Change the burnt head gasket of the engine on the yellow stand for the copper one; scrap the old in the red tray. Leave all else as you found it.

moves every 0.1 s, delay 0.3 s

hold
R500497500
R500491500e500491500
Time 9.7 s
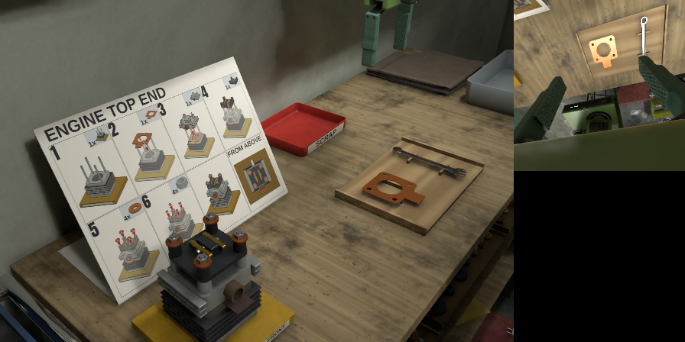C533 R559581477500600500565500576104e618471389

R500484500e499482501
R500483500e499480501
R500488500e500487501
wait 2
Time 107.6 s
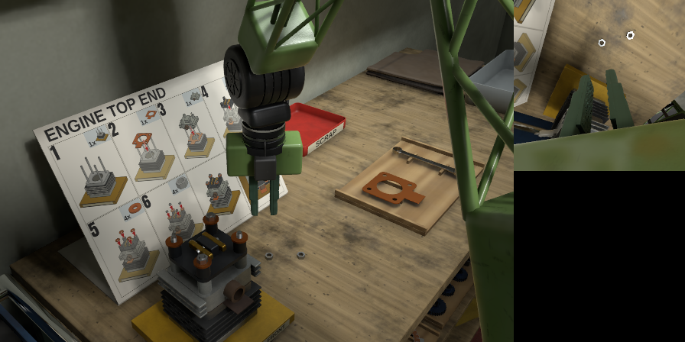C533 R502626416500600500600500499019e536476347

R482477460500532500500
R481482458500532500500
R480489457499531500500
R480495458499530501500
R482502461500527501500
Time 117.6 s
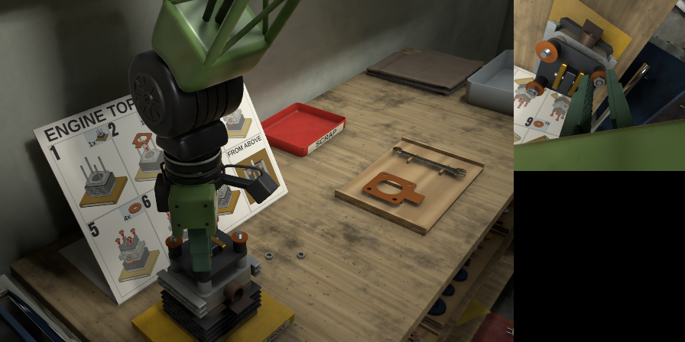C533 R483614373500600500497500400019e537467315

R500500500500500500481
hold
hold
hold
hold
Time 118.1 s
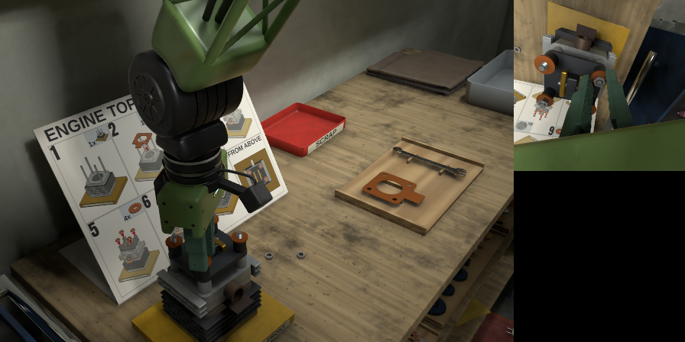C533 R483614373500600500478500402019e537467315

hold
R500500500500498500500
R500500500500484500500
R500500500500469500500
R500500500500461500500
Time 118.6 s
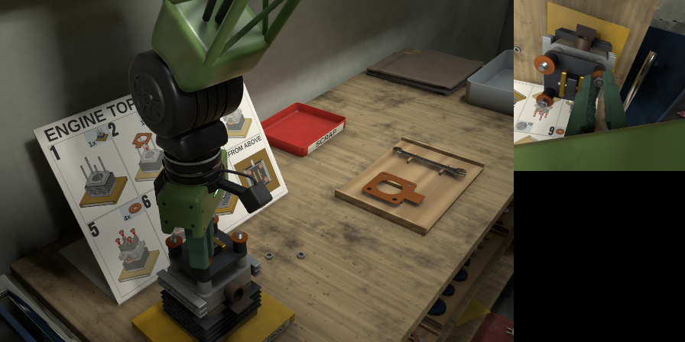C533 R483614373500600500478500402012e537467315

R500500500500460500500
R500500500500460500500
R500500500500460500500
R500500500500460500500
R500500500500459500500
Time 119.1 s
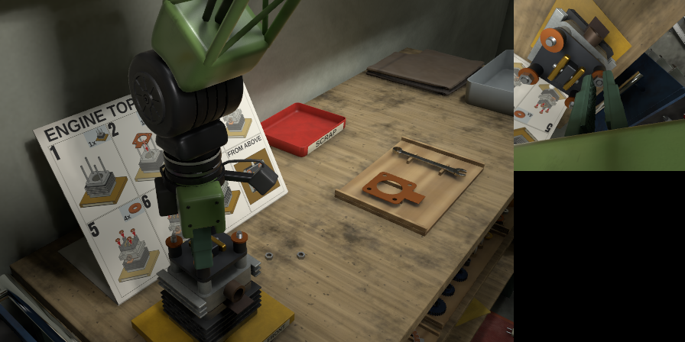C533 R483614373500600500532500405012e537467315

R500500500500459500500
R500500500500460500500
R500500500500460500500
R500500500500460500500
R500500500500460500500
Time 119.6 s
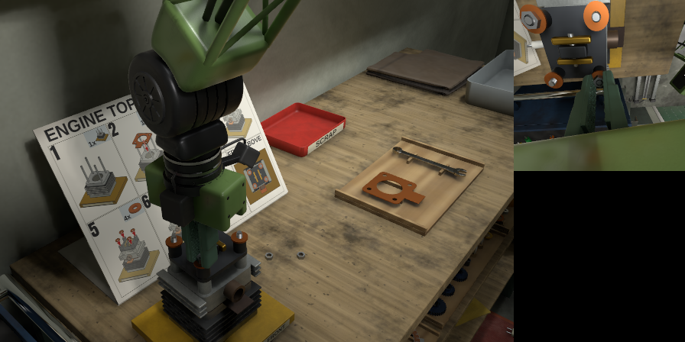C533 R483614373500600500589500455012e537467315

R500500500500460500500
R500500500500460500500
R500500500500460500500
R500500500500459500500
R500500500500459500500
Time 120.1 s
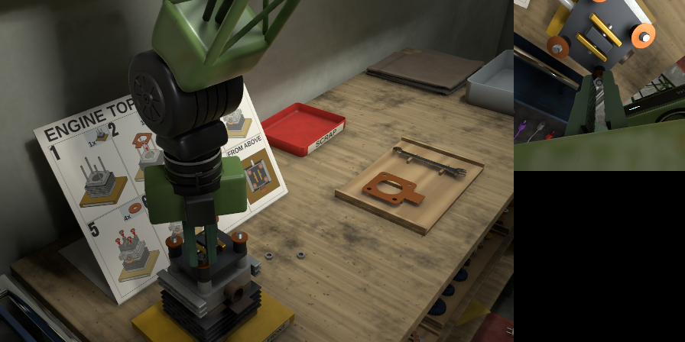C533 R483614373500600500596500529012e537467315

R500500500500460500500
R500500500500460500500
R500500500500460500500
R500500500500460500500
R500500500500460500500
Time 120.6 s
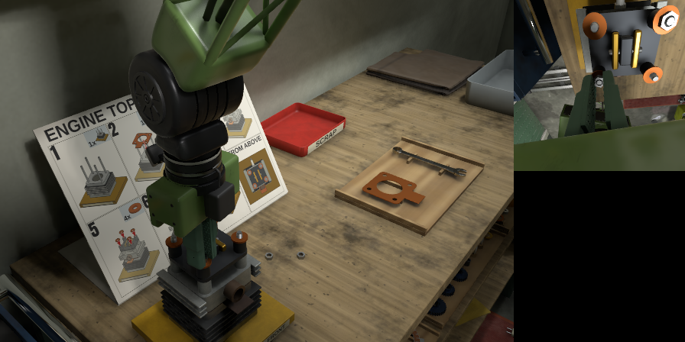C533 R483614373500600500548500588012e537467315

R500500500500460500500
R500500500500460500500
R500500500500459500500
R500500500500459500500
R500500500500460500500
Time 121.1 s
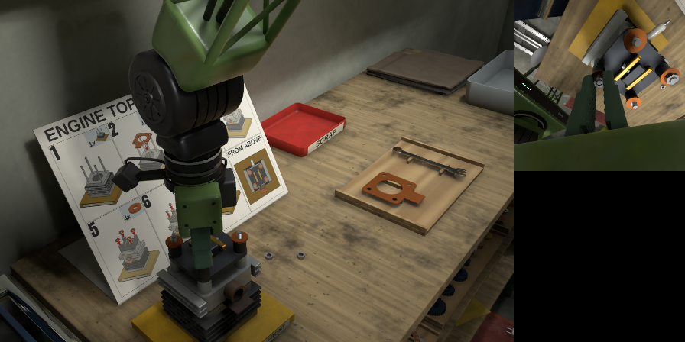C533 R483614373500600500474500597012e537467315

R500500500500460500500
R500500500500460500500
R500500500500460500500
R500500500500460500500
R500500500500460500500
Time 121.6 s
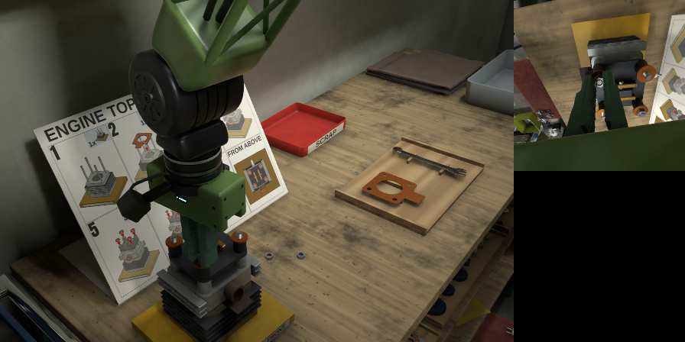C533 R483614373500600500414500551012e537467315

R500500500500460500500
R500500500500465500500
R500500500500473500500
R500500500500482500500
hold
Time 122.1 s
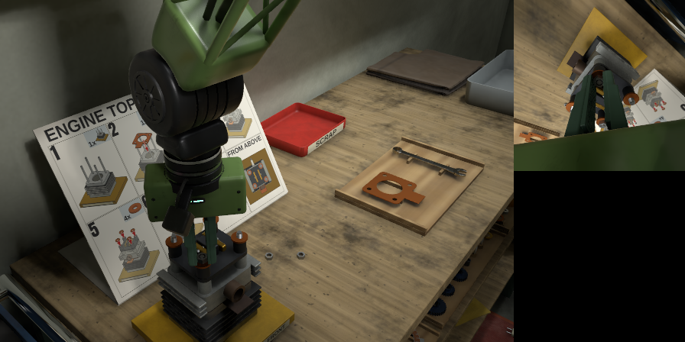C533 R483614373500600500403500478012e537467315

hold
hold
R500500500500500500510
R500500500500500500507
hold
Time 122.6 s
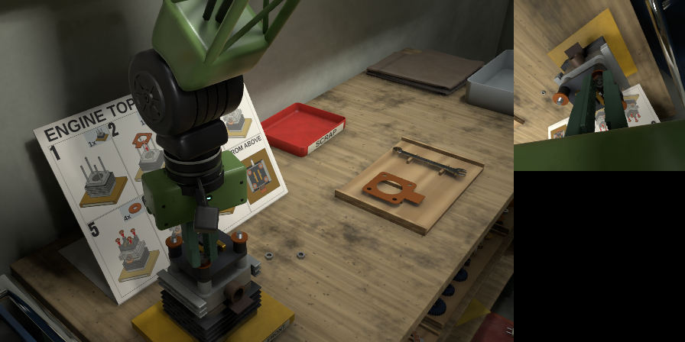C533 R483614373500600500413500451012e537467315

hold
R500500500500509500500
R500500500500525500500
R500500500500537500500
R500500500500540500500
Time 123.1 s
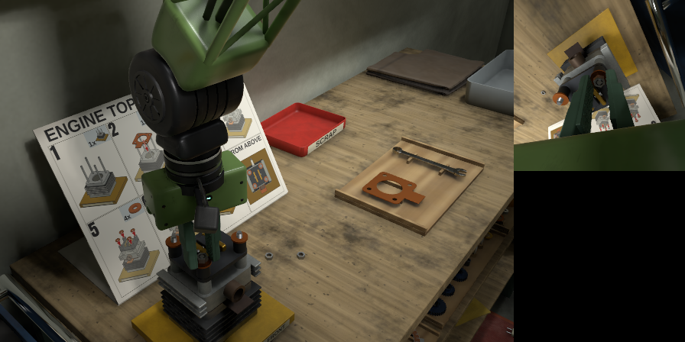C533 R483614373500600500413500451019e537467315

R500500500500540500500
R500500500500540500500
R500500500500541500500
R500500500500541500500
R500500500500540500500
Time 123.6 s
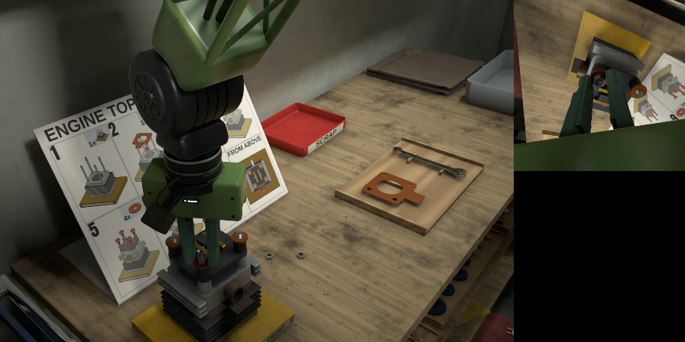C533 R483614373500600500402500520019e537467315

R500500500500540500500
R500500500500540500500
R500500500500540500500
R500500500500540500500
R500500500500540500500
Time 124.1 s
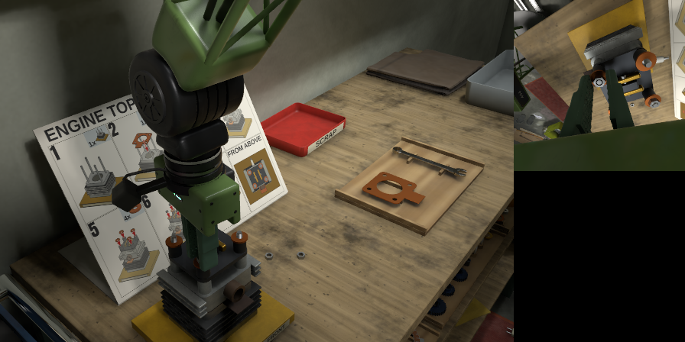C533 R483614373500600500444500583019e537467315

R500500500500540500500
R500500500500540500500
R500500500500541500500
R500500500500541500500
R500500500500540500500
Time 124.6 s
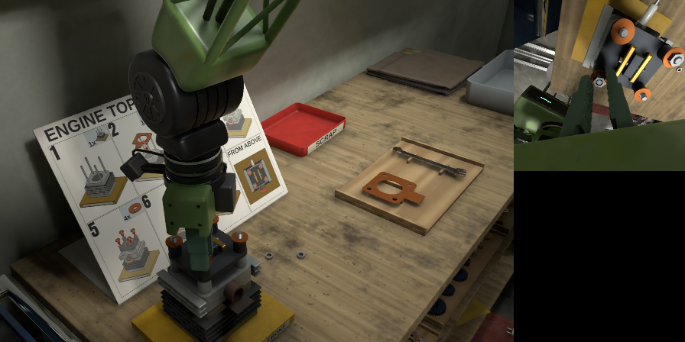C533 R483614373500600500517500599019e537467315

R500500500500540500500
R500500500500540500500
R500500500500540500500
R500500500500540500500
R500500500500540500500
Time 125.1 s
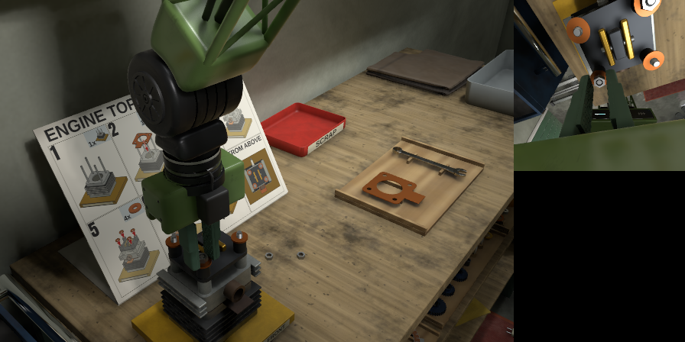C533 R483614373500600500581500559019e537467315

R500500500500540501500
R500500500500541501500
R501500500500541500500
R500500500500540500500
R500500500500540500500
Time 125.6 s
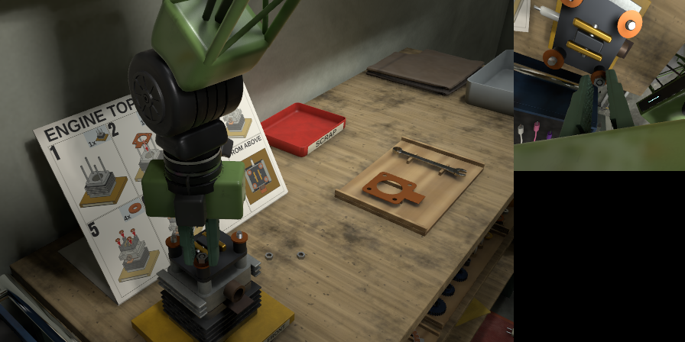C533 R483614373500600500599500486019e537467315

R500500500500540500500
R500500500500540500500
R500500500500540500500
R500500500500540500500
R500500500500537500500
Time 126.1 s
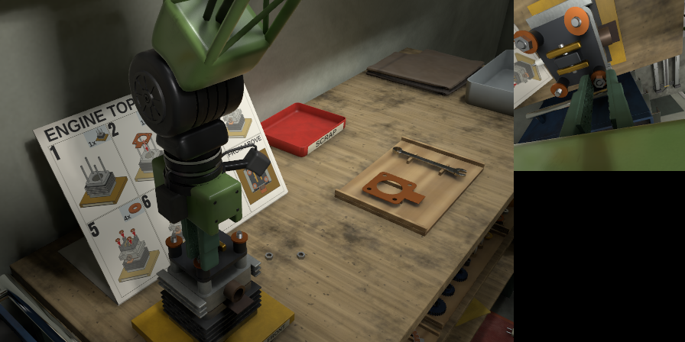C533 R483614373500600500562500421019e537467315

R500500500500531500500
R500500500500518500500
R500500500500506500500
hold
R500500500500500500481
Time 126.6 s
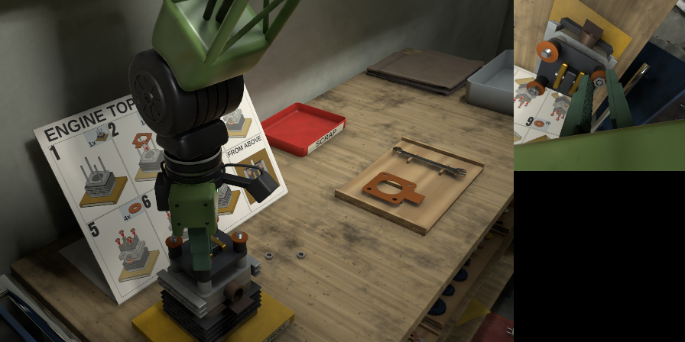C533 R483614373500600500500500400019e537467315

hold
hold
hold
hold
hold
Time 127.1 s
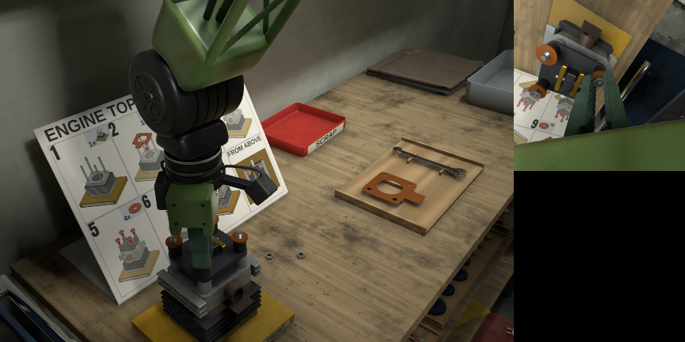C533 R483614373500600500498500400013e537467315

R500500500500496500500
R500500500500481500500
R500500500500466500500
R500500500500460500500
R500500500500460500500
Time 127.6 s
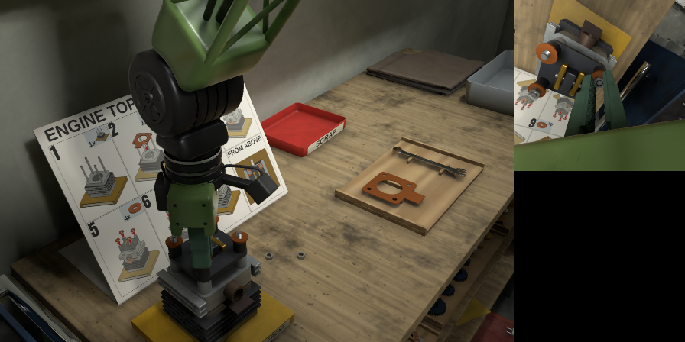C533 R483614373500600500504500400012e537467315

R500500500500460500500
R500500500500460500500
R500500500500460500500
R500500500500460500500
R500500500500460500500
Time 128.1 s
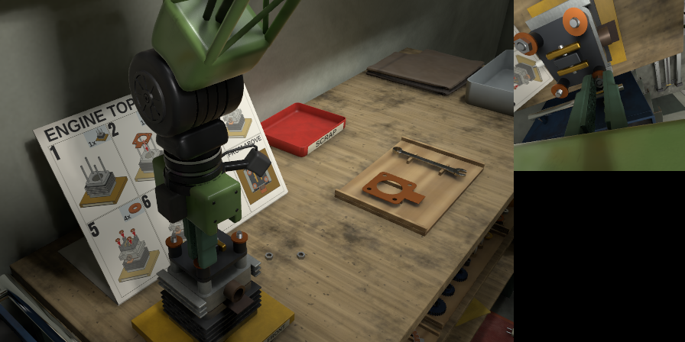C533 R483614373500600500571500430012e537467315

R500500500500460500500
R500500500500459500500
R500500500500459500500
R500500500500460500500
R500500500500460500500
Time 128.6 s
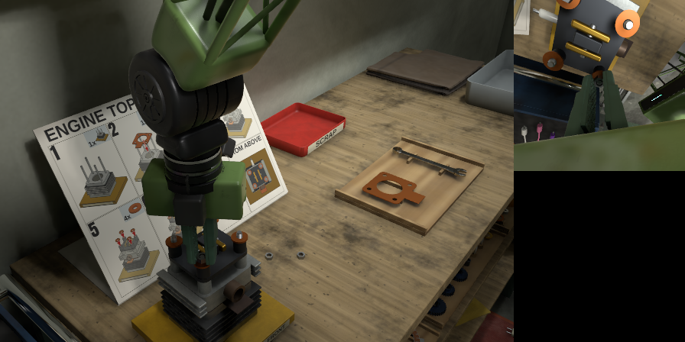C533 R483614373500600500600500499012e537467315

R500500500500460500500
R500500500500460500500
R501500500500460500500
R501500500500460500500
R501500500500460500500
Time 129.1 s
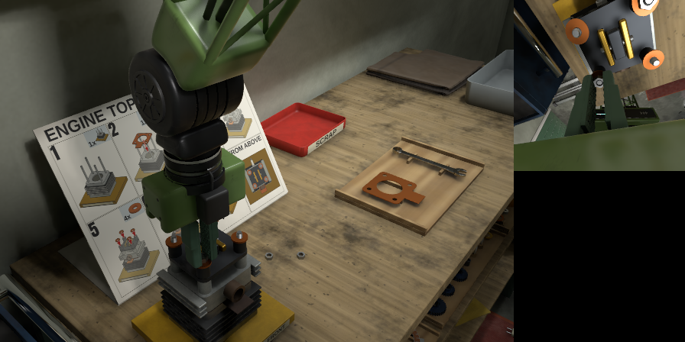C533 R483614373500600500573500569012e537467315

R501500500500459500500
R501500500500459499500
R501500500500460499500
R501500500500460500500
R501500500500460500500
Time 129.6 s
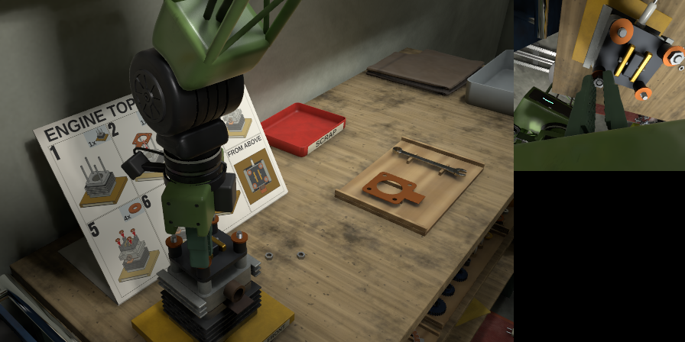C533 R483614373500600500504500600012e537467315

R501500500500460500500
R501500500500460500500
R501500501500460500500
R501500501500459500500
R500500501501459500500
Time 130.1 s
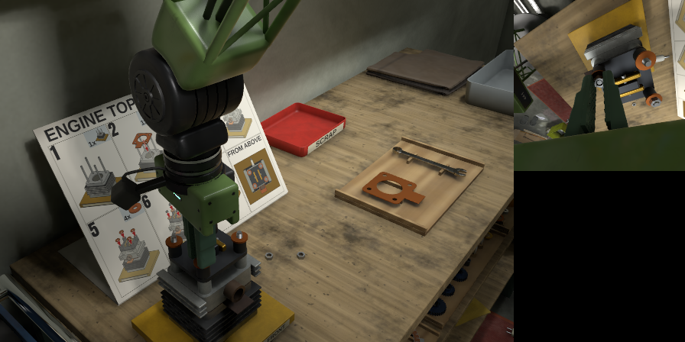C533 R483614372500600500434500575012e537467315

R500500501501460500500
R500500501500460500500
R500500501500460500500
R500500501500462500500
R500500501501465500500
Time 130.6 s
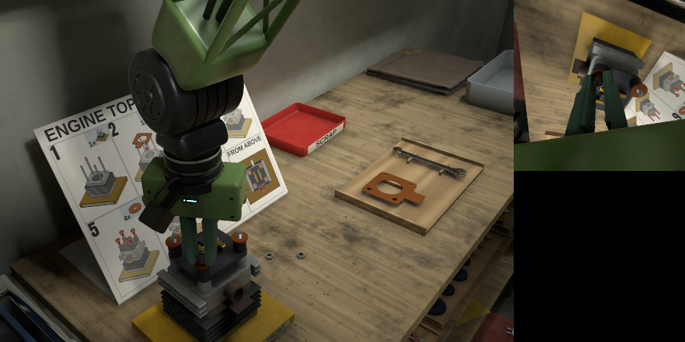C533 R483614372500600500400500508012e537467315

R500500501501476500500
R500500501500490500500
hold
hold
R500500500500500500500
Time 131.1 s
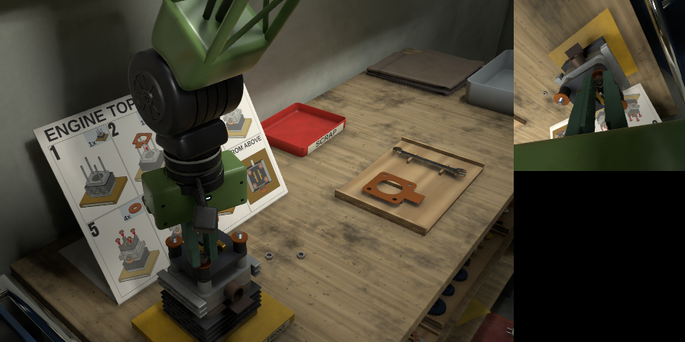C533 R483614372500600500413500452012e537467315

hold
hold
hold
R500500501500500500510
R500500501500500500507
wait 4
R500500500500503500500
R500500500500517500500
R500500500500531500500
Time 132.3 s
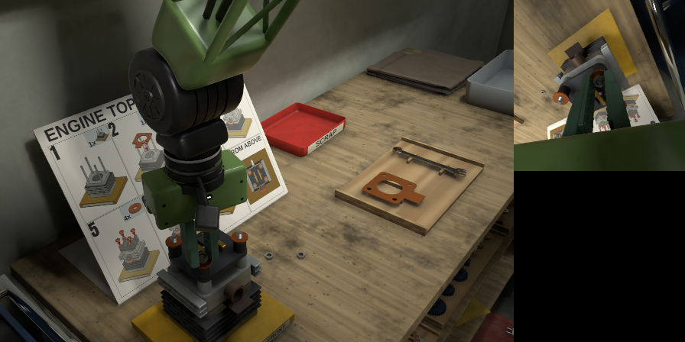C533 R483614373500600500413500451019e537467315

R500500500500537500500
R500500499500539500500
R500500500500539500500
R500500500500540500500
R500500500500540500500
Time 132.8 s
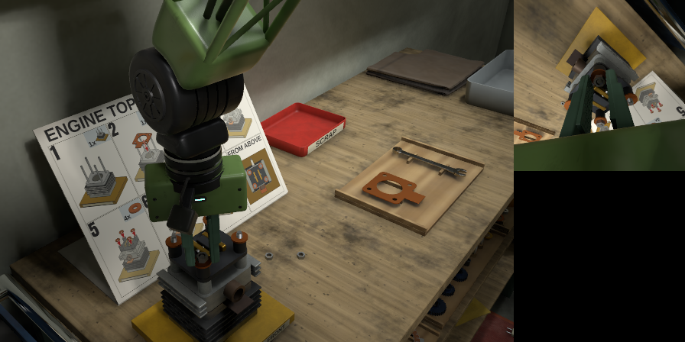C533 R483614373500600500401500488019e537467315

R500500500500540500500
R500500500500540500500
R500500500500540500500
R500500500500540500500
R500500500500541500500
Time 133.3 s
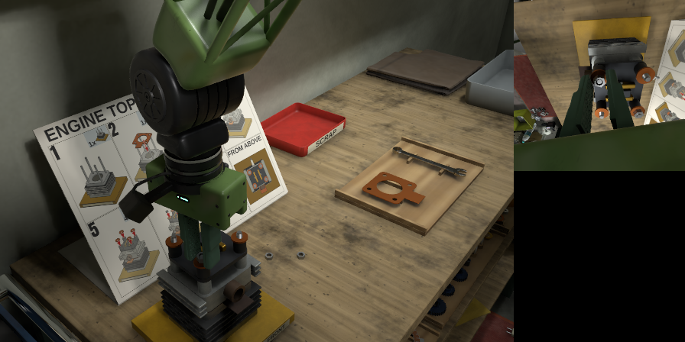C533 R483614373500600500419500559019e537467315

R500500500500541500500
R500500500500540500500
R500500500500540500500
R500500500500540500500
R500500500500540500500
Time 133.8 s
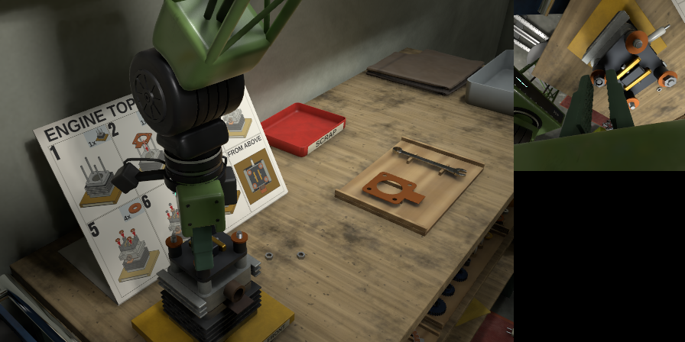C533 R483614373500600500476500597019e538466314

R500500500499540500500
R500500500499540500500
R500500500500541500500
R500500500500541500500
R500500500500540500500
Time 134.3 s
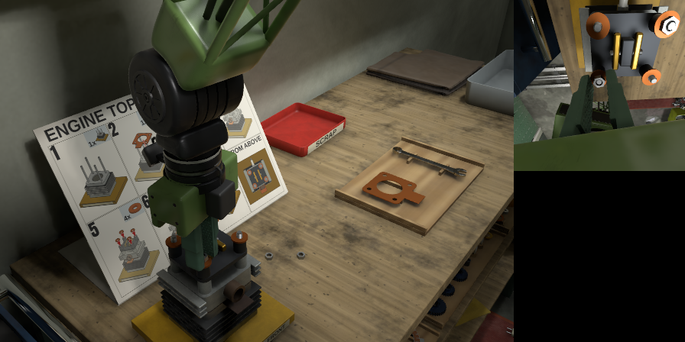C533 R483614373500600500556500583019e537467315

R500500500500540500500
R500500500500540500500
R500500500500540500500
R500500500500540500500
R500500500500540500500
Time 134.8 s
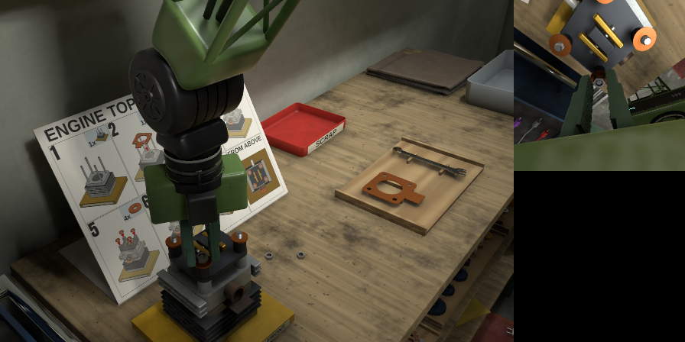C533 R483614373500600500598500520019e537467315

R500500500500540500500
R500500500500540500500
R500500500500541500500
R500500500500541500500
R500500500500540500500
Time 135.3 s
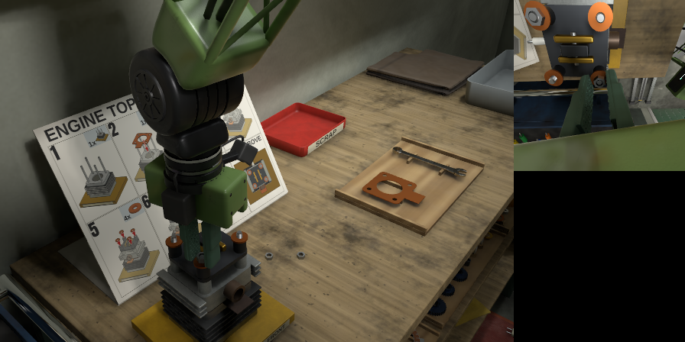C533 R483614373500600500584500446019e537467315

R500500500500538500500
R500500500500536500500
R500500500500528500500
R500500500500514500500
hold
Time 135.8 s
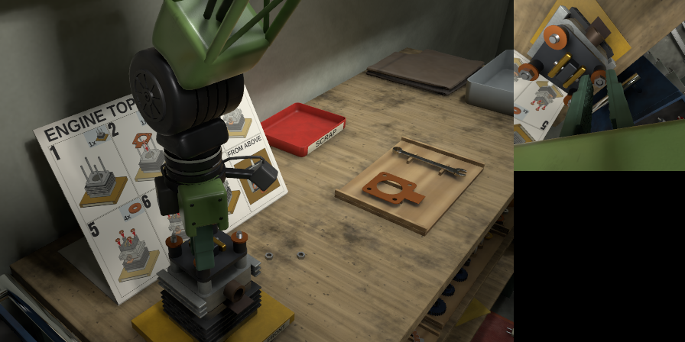C533 R483614373500600500524500403019e537467315

hold
R500500499500500500481
hold
hold
hold
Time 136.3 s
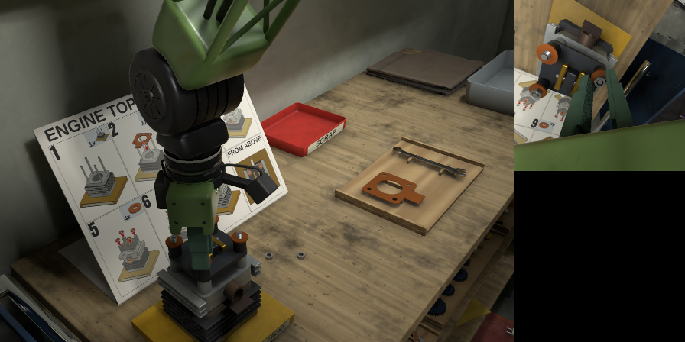C533 R483614373500600500498500400019e537467315

hold
hold
R500499500500492500500
R500499500500476500500
R500499500500464500500
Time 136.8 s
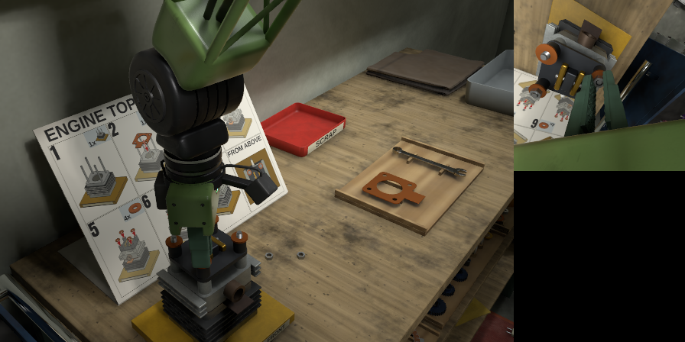C533 R483614373500600500498500400012e537467315

R500499500500460500500
R500499500500460500500
R500499500500460500500
R500499500500460500500
R500499500500460500500
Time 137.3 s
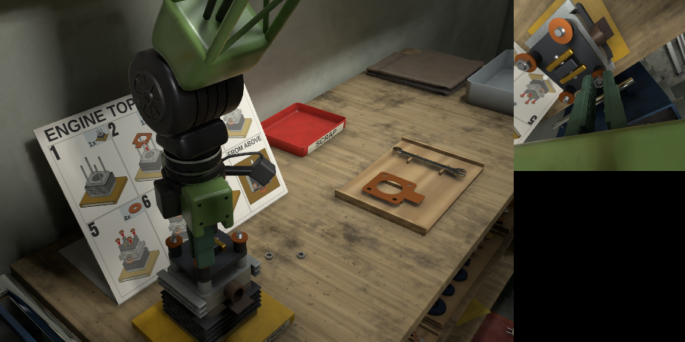C533 R483614373500600500551500414012e537467315

R500499500500459500500
R500499500500459500500
R500499500500460500500
R500499500500460500500
R500499500500460500500
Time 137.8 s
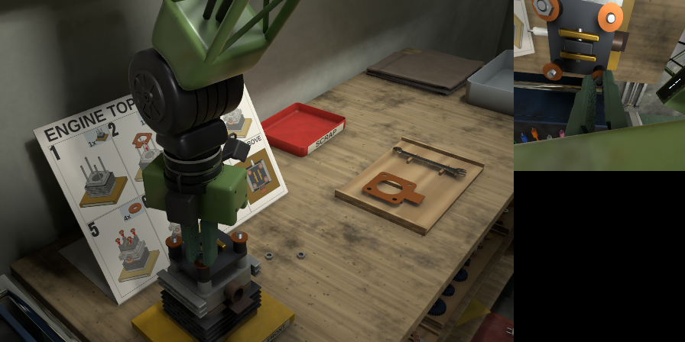C533 R483614373500600500596500474012e537467315

R500499500500460500500
R500499500500460500500
R500499500500460500500
R500499500500460500500
R500499500500459500500
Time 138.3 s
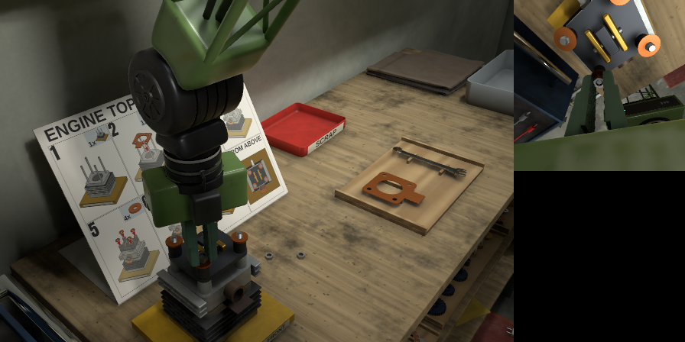C533 R483614373500600500588500548012e537467315

R500499500500459500500
R500499500500460500500
R500499500500460500500
R500499500500460500500
R500499500500460500500
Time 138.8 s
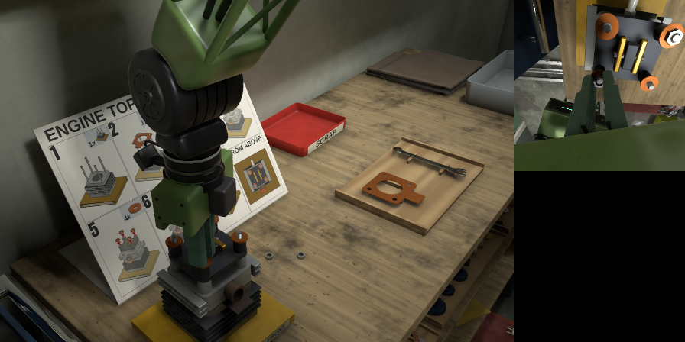C533 R483614373500600500530500595012e537467315

R500499500500460500500
R500499500500460500500
R500499500500459500500
R500499500500459500500
R500499500500460500500
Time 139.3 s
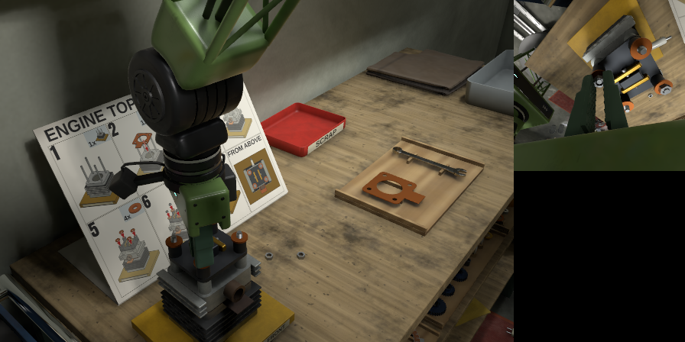C533 R483614373500600500456500590012e537467315

R500499500500460500500
R500499500500460500500
R500499500500460500500
R500499500500460500500
R500499500500460500500
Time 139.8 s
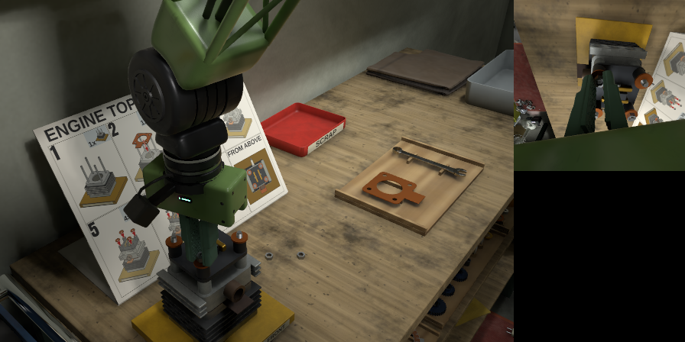C533 R483614373500600500406500533012e537467314

R500499500500462500500
R500499500500467500500
R500499500500481500500
R500499500500494500500
hold
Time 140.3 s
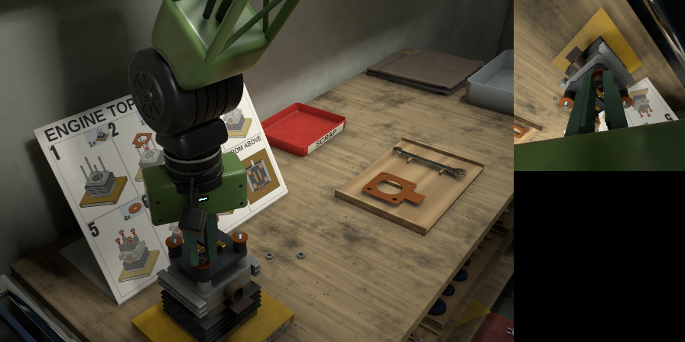C533 R483614373500600500408500461012e537467314

hold
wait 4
R500499500500500500510
R500499500500500500507
R500499500
hold
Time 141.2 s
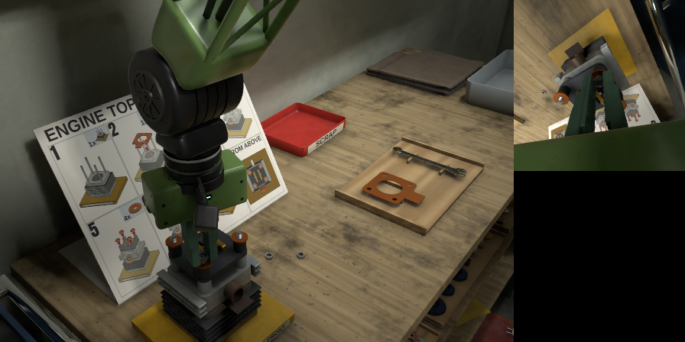C533 R483614373500600500413500451013e537466314

R500500500500509500500
R500500500500525500500
R500500500500537500500
R500500500500540500500
R500500500500540500500
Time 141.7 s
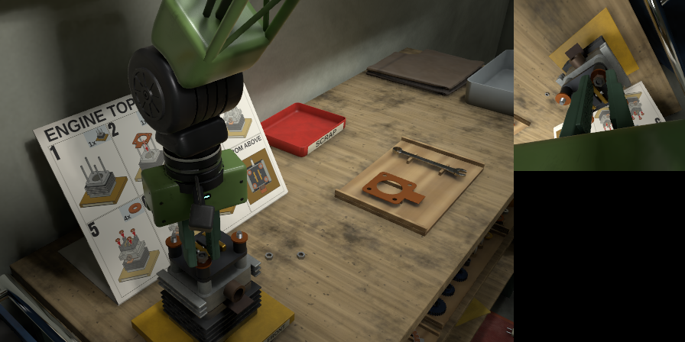C533 R483613373500600500408500461019e538466314

R500500500500540500500
R500500500500540500500
R500500500500541500500
R500500500500541500500
R500500500500540500500
